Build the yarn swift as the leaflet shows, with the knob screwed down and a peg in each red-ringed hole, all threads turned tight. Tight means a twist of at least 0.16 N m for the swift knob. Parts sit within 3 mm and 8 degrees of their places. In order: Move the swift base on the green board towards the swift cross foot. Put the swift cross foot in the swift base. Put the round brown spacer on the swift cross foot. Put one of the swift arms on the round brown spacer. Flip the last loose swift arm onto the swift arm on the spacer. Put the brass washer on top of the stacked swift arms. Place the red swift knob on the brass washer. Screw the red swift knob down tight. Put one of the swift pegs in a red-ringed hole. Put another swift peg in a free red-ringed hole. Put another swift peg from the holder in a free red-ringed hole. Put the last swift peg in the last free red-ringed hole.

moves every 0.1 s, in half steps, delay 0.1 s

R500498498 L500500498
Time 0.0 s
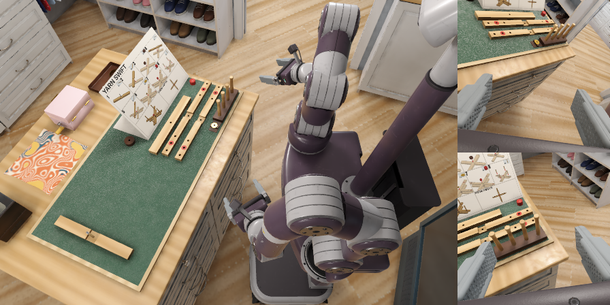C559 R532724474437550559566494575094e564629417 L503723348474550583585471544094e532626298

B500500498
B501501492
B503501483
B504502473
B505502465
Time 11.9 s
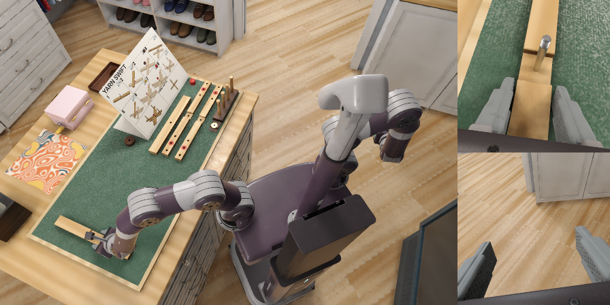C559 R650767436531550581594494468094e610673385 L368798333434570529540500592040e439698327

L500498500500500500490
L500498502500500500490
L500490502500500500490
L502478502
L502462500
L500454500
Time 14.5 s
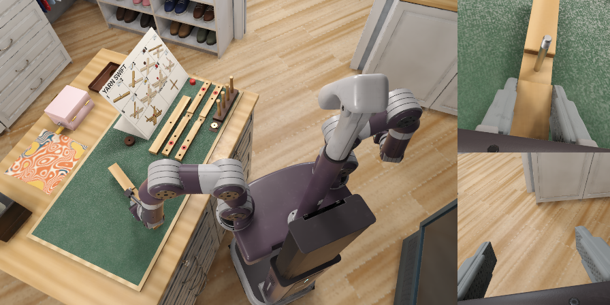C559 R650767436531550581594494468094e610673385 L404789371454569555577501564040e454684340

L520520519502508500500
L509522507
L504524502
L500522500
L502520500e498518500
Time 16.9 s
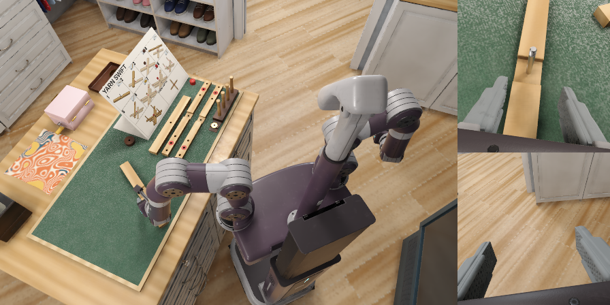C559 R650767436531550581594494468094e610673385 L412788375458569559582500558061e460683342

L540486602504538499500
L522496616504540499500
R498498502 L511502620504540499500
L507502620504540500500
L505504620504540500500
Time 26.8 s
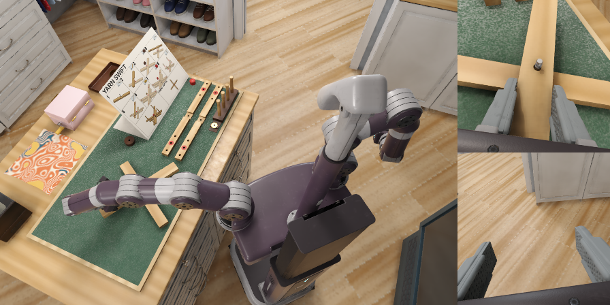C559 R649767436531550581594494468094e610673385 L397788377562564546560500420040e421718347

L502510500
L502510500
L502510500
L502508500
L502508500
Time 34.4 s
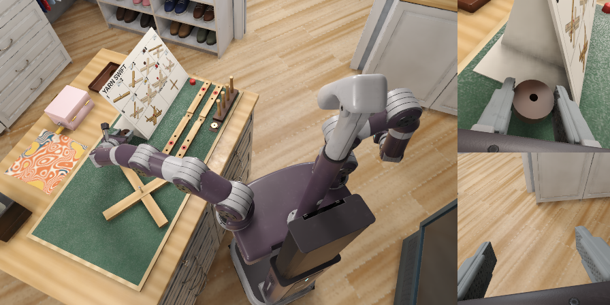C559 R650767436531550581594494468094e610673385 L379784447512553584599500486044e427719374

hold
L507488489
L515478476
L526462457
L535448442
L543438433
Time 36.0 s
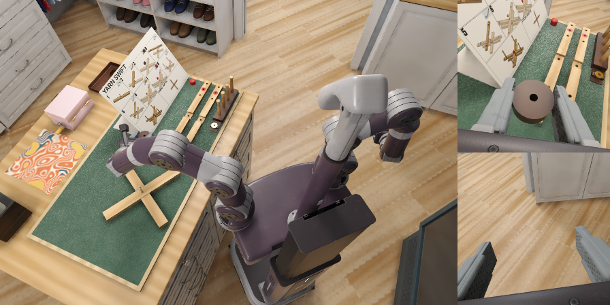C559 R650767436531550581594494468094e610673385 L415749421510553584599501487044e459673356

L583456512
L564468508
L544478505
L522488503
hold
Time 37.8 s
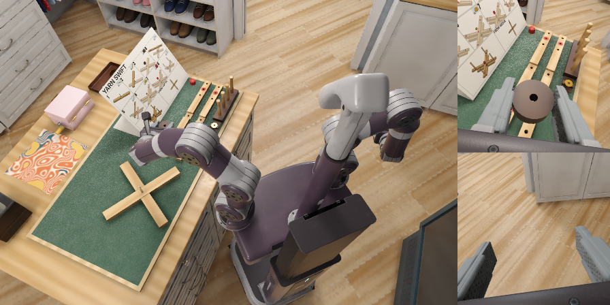C559 R650767436531550581595494468094e610673385 L434739423511553584599501486044e476664353

B505489548
B506487560
B506485568
B506485571
B506485568
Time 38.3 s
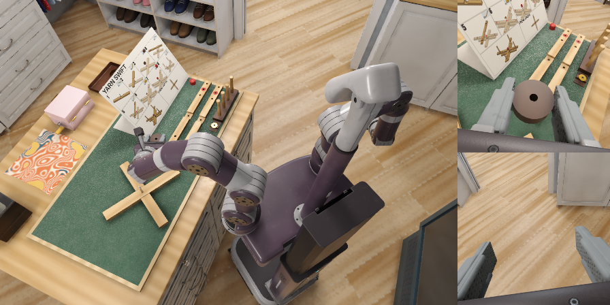C559 R637768458516550585599494485094e607673400 L427739407496553585600501504044e480664345

B506487562
B505489551
B503492536
B501496519
B502498511
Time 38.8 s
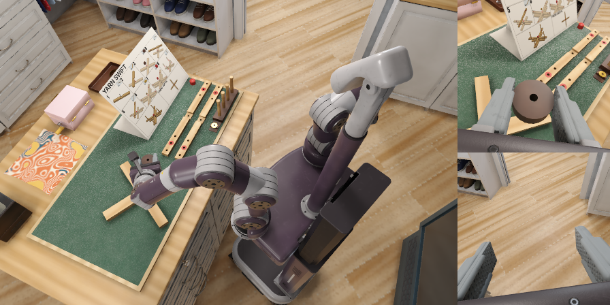C559 R617768479498551586600494505094e600673417 L422739387479553582597501524044e487664337

B506498518
B512496535
B517495550
B521493562
B522493568
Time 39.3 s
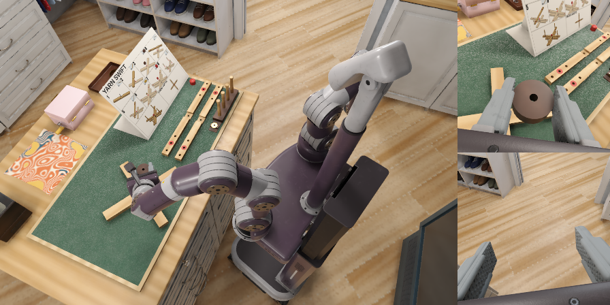C559 R603767488489550586599494516094e592673425 L418739376471553580594501534044e488664335

B523493571
B522493567
B520494560
B515495546
B510497531
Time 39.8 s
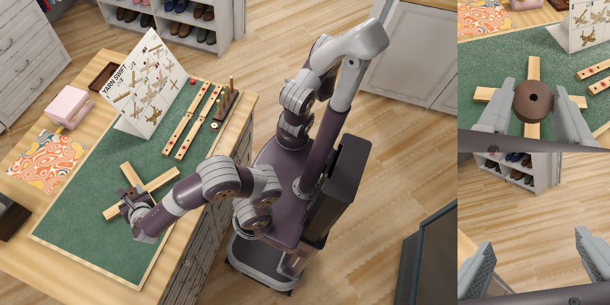C559 R565768507469550581592494539094e569673442 L411739355453553571583501555044e489664330

hold
hold
hold
hold
hold
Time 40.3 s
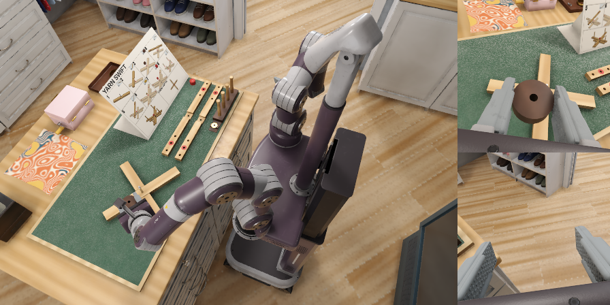C559 R555767509465550579590494544094e563673445 L411739349449553568580501560044e490664329

hold
L496508514
L493520527500502500500e482502502
L486536547e469508506
L480550564500502500500e460518511
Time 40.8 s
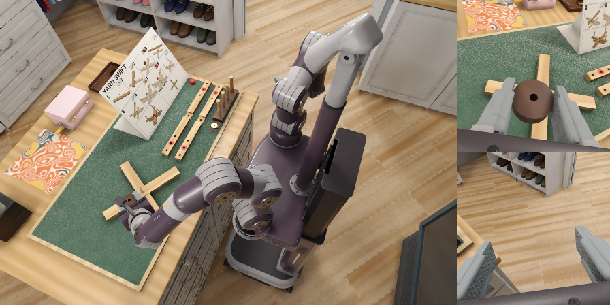C559 R556767509465550579590494544094e563673446 L410741352450553568581501559044e488665329

L479562574500504500500e454528516
L480566576500504500500e449534520
Re498500500 L481572572500504500500e447544522
L484574566502504500500
L486576563502506500500
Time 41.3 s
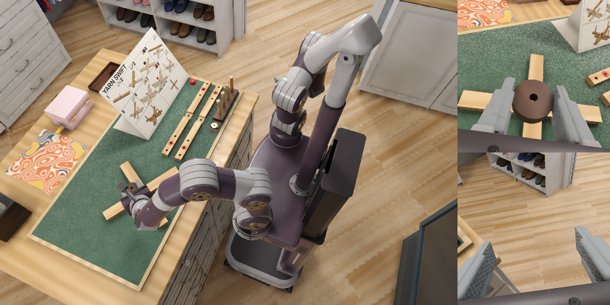C559 R555767509465550579590494544094e563673445 L405757370452554570583500556044e476672333

L487572555500506500500
L489558543
L493538527500502500500
L499518512
L502506502
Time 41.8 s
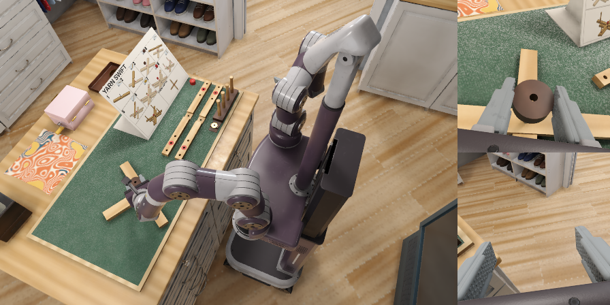C559 R555768510465550579590494544094e563673445 L401773383456554572585500553044e464684339

hold
hold
L500498500
hold
L500502500
L500506498
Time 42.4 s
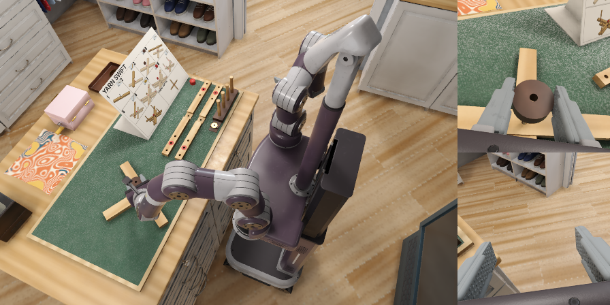C559 R555768510465550579590494544094e563673445 L401774383456554572585500553044e463685339

L500510498
L502510498500500502500
L502510498
L502510498
L500512498500498500500
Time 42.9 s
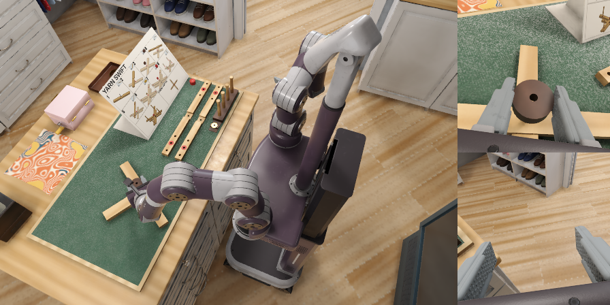C559 R555768510465550579590494544094e563673445 L402777383455553572585500552044e462686339

L500512500
L500510500
L500508500
L500510498
L502512498
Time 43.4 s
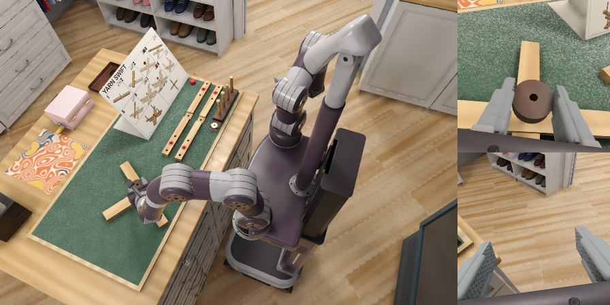C559 R555768510465550579590494544094e563673445 L401780383455553572585500553044e461688339

L502514498
L500512500
L498508500
L496502500
L498500498
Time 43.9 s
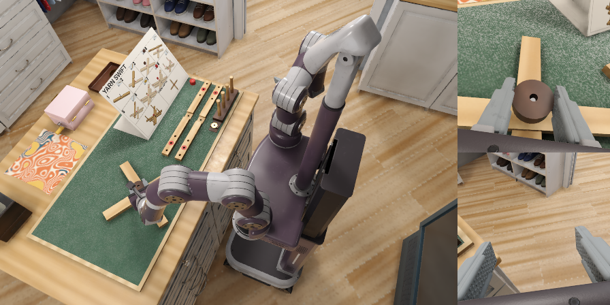C559 R555768510465550579590494544094e563673445 L401783383455553572585500553044e460691339

L502500496
L504500497
L506498499
L506500503
L501500504
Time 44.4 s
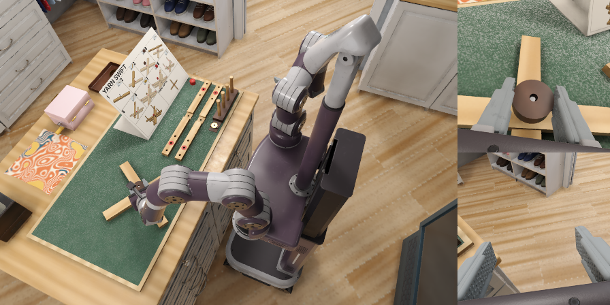C559 R555768510465550579590494544094e563673445 L402783383455553571585501553044e460691339

L498502504
L498504500
L500508498
L500510496
L500510498
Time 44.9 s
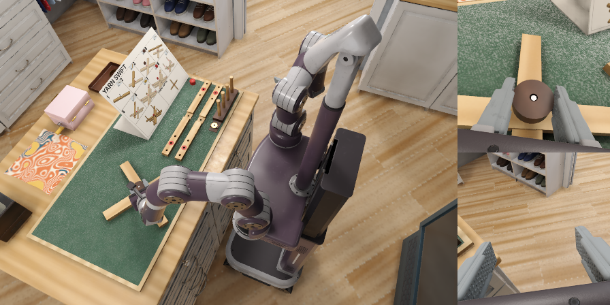C559 R555768510465550579590494544094e563673445 L402785383455553572585500553044e459692340

L500508498
L500508498
L502510498
L502510498
L500510500
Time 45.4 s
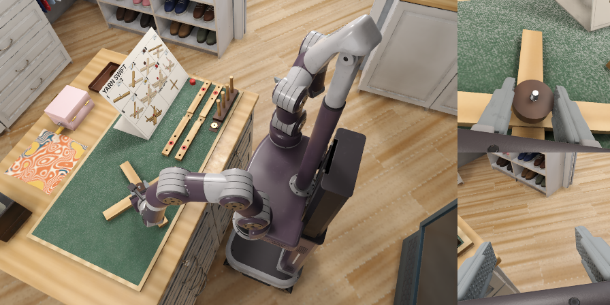C559 R555768510465550579590494544094e563673445 L402787383455553572585500553044e458694339

L500510500
L500510500
L500508498
L500508498
L502510498
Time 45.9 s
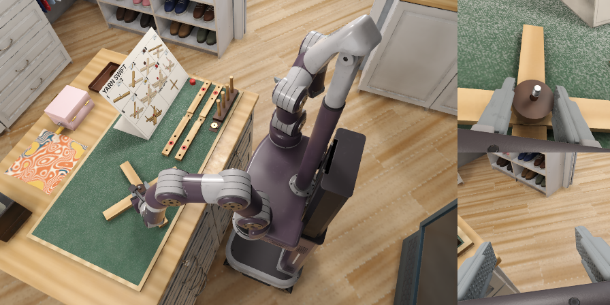C559 R555768510465550579590494544094e563673445 L401790383455553572585500553044e456696340

L502510500
L500508500
L500508500
L502508498
hold
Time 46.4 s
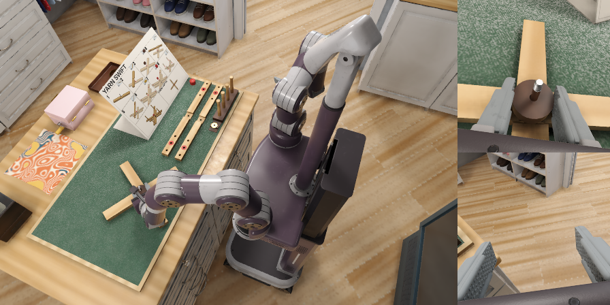C559 R555768510465550579590494544094e563673445 L401793383455553572585500553044e455699340

L502502498500500500500
hold
hold
L500498500500500500500
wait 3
L500500498500500500520
hold
hold
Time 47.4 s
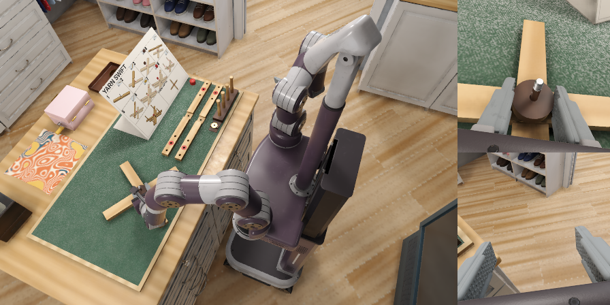C559 R555768510465550579590494544094e563673445 L401793383455553572585500553046e455699340

hold
L502498500
L504486497
L505468493500500500484
L502442496500502500500
L501422504500504500500
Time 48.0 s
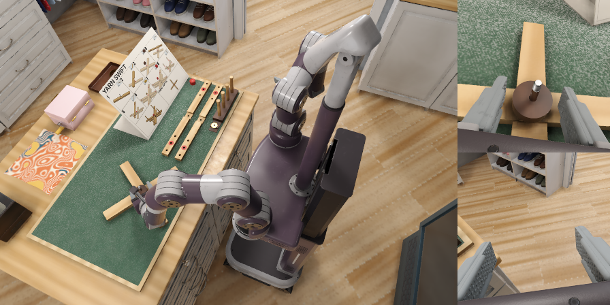C559 R555768510465550579590494544094e563673445 L402790383454553572585500553048e457697339

L493430537498512500500
L484456577498520500500
L493482604498526500500
L516498611498530500500
L539504612498532500500
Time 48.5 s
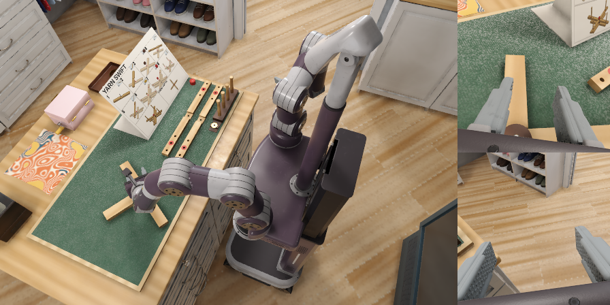C559 R556767509465550579590494544094e563673445 L400777396464554576591501542048e459689345

L549508607498532500500
L554508603500532500500
L556510604500534500500
L556512600498534500500
L560514600498534500500
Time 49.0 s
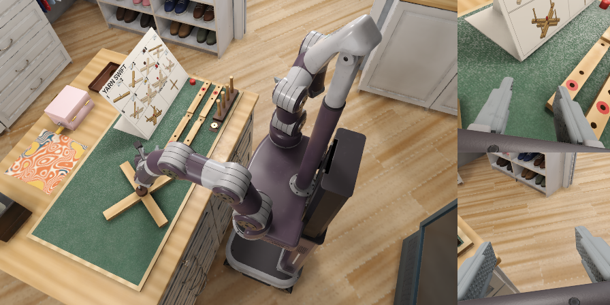C559 R555768510465550579590494544094e563673445 L412779424487556582599501515048e458692359

L562512598498532500500
L560512598498532500500
L560514598500532500500
L561514596500532498500
L561512594498532498500
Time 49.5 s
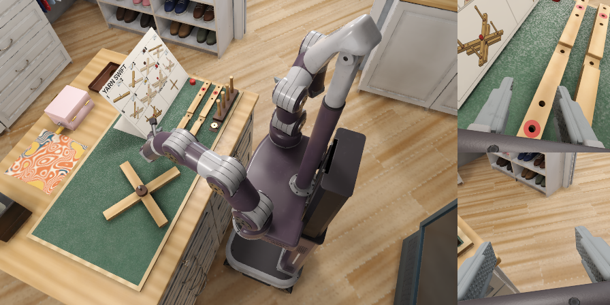C559 R555768510465550579590494544094e563673445 L427783450511558581599501486048e459699375

L557512590498530500500
L547510574500526500500
L536508553500518500500
L521502527502510500500
hold
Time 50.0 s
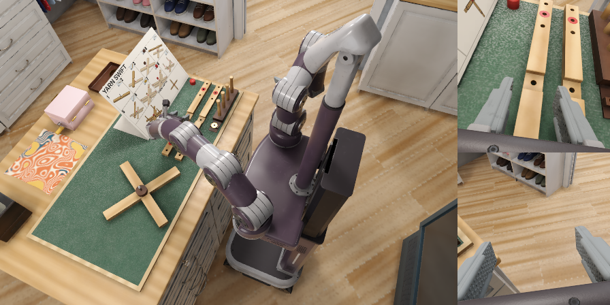C559 R555768510465551579590494544094e563673445 L440786471531559574592499462048e460710388

hold
L500498498
L500498500500500500500
L500506500
L500518498
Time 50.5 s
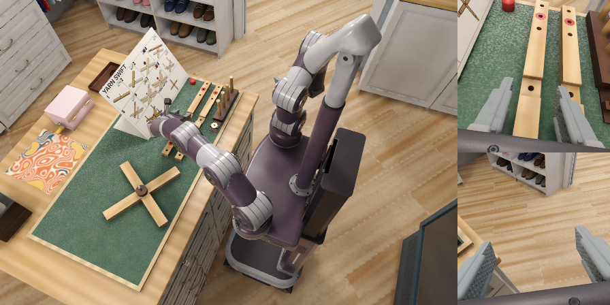C559 R555768510465550579590494544094e563673445 L441787473532559574592500460048e460711389

L500532496
L500540496
L500538498
L502532498
L502520498
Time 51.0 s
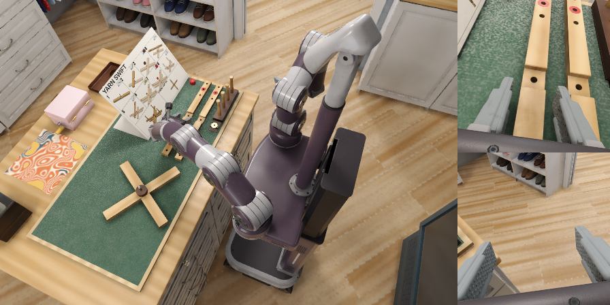C559 R555768510465550579590494544094e563673445 L441795473532559574592500460048e459718390

hold
L500500496
hold
hold
L500498498500500500460
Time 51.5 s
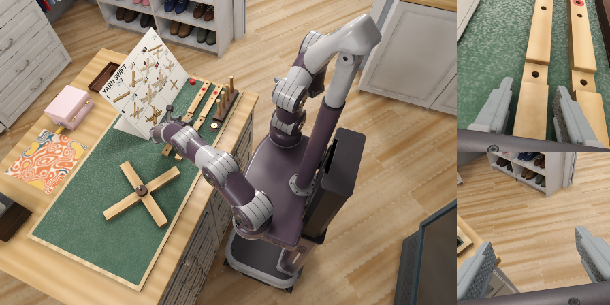C559 R555768510465550579590494544094e563673445 L441798473532559574592500460048e459720391

L500498498500500500460
L500498498502500500460
L500498498502498500490
L500494498500498500490
L502482498500500500490
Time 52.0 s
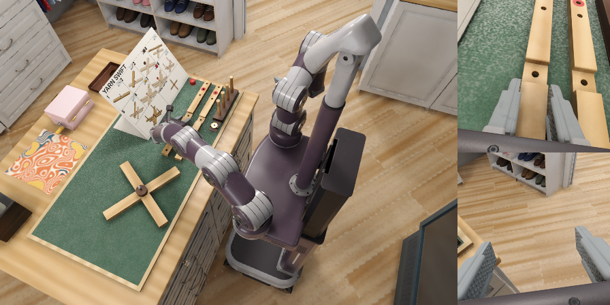C559 R555768510465550579590494544094e563673445 L441798473532559574592500461032e459720391

L502466498
L500446498
L500436498
L500444498
L502462496
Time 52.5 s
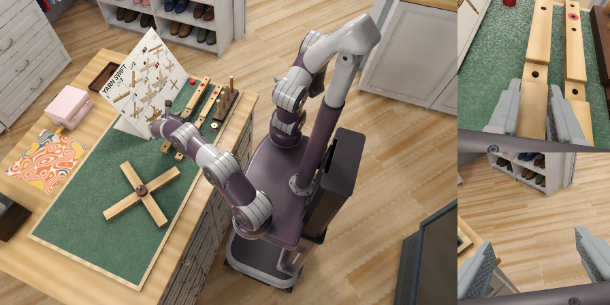C559 R555768510465550579590494544094e563673445 L441788473531559574592500461032e460712389

hold
L500492498
hold
hold
hold
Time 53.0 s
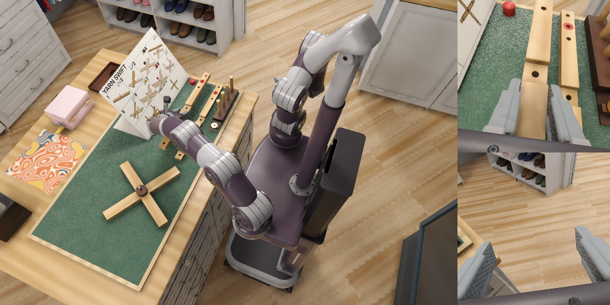C559 R555768510465550579590494544094e563673445 L441784473532559574592500461032e461709389

hold
L502498496
L503498494
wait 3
L498492482502496500500
L495486463502490500500
L492480438500482498500
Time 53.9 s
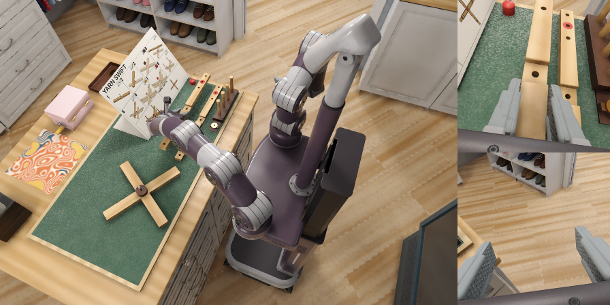C559 R555768510465551579590494544094e563673445 L441784471531559575592500462032e461708388

L488474418500478498500
L486472404500474500500
L484470399500472500500
L485470397498472500500
L485472397498472498500
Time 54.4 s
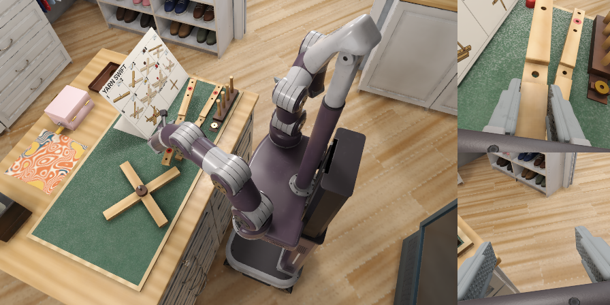C559 R555768510465550579590494544094e563673445 L437778451514558580598500483032e465693374

L483472395500472498500
L481472395500472500500
L479474397500472500500
L477478396500472498500e523464444
Re502498500 L475482396500470498500e519468448
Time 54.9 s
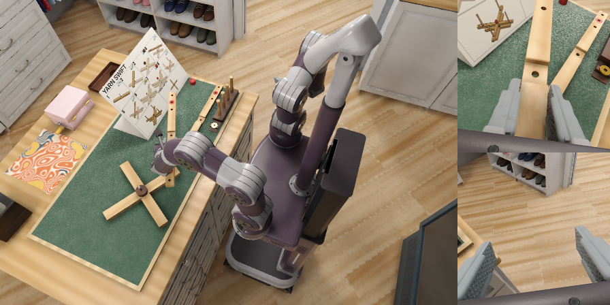C559 R555768510465550579590494544094e563673445 L432771424493558581600500509032e472681358

L469486395500468500500
L464494397500468500500
L456500398500468500500
L448512403500470500500
L441526410498470500500
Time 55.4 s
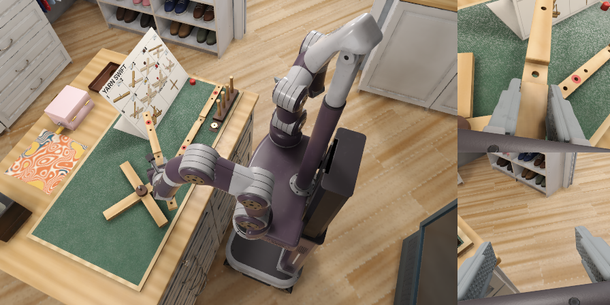C559 R556768510465550579590494544094e563673446 L424768398471558576593500536032e476676345

L438532418498470500500
L438532428500472500500
L453526444500480500500
L468518462500486500500
L484508480
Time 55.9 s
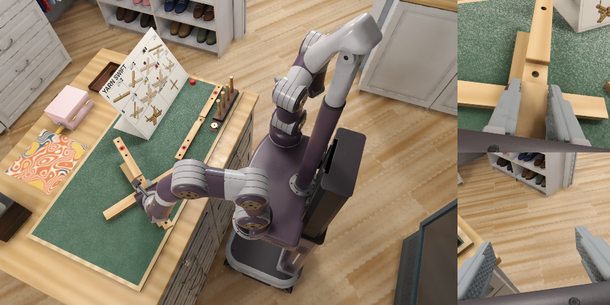C559 R555767509465550579590494544094e563673446 L409775378454558567582499557032e469682338

hold
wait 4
L500498500
hold
L500498500
L500498500
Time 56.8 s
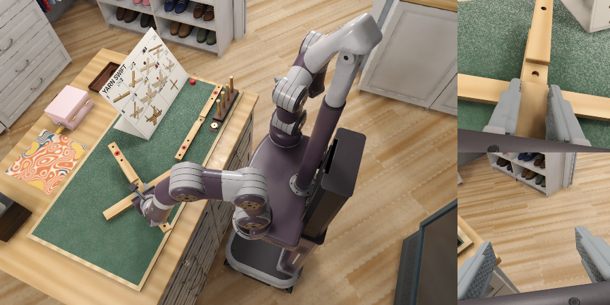C559 R555768510465550579590494544094e563673446 L407777376452558566581499559032e468683337

hold
L500500500
L500504500
L500506500500500502500
L500508498
L500506498
L500506498500498500500
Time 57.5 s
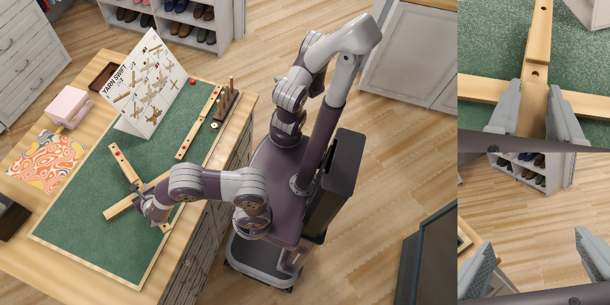C559 R555768510465550579590494544094e563673446 L407778376452558565581500559032e468684337

L502506500
L502506500
L502506500
L500506498
L500504498
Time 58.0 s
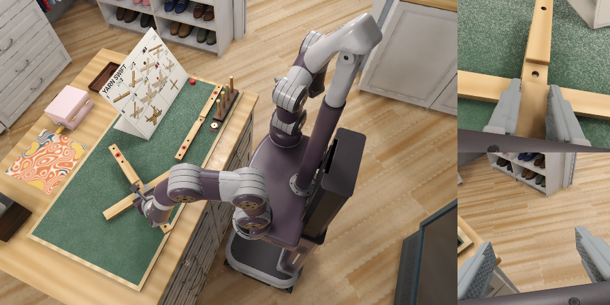C559 R555768510465550579590494544094e563673446 L407780376451559565580500560032e467685337

L500504498
L502504500
L502506500
L500506500
L500506498
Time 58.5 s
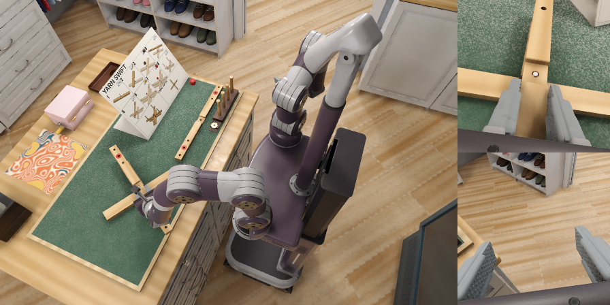C559 R555768510465550579590494544094e563673446 L407782376451559565580500560032e466687337

L500506498
L502506498
L502508500
L500508500
L500510500
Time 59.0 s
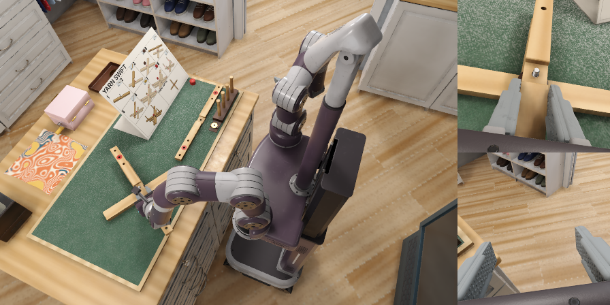C559 R555768510465550579590494544094e563673446 L407785376451559565580500560032e465688337

L500510498
L500510498
L502508498
L502508498
hold
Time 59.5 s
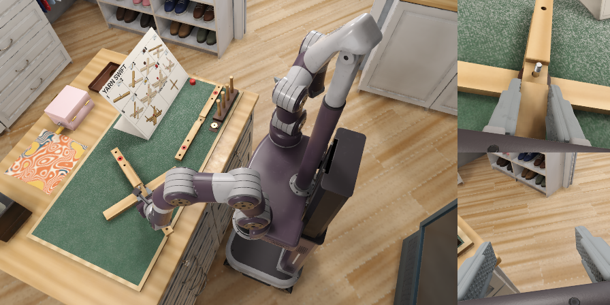C559 R555768510465550579590494544094e563673446 L407788376451559565580500560032e463691337

hold
hold
L500502500498500500516
hold
hold
